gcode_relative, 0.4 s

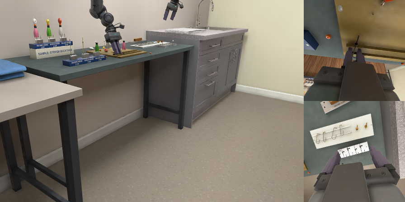R 256 -451 1043, 34 0 -94, 0 -100 0, 94. L 175 225 849, -43 0 -91, -2 -100 0, 16. Base. Camera -908 1319 1099, 56 -75 -35, -80 -60 3

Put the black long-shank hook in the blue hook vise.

T2 G91 G1 X0.0 Y0.3 Z-0.5 A0.0 B0.2 C0.4 S0.0
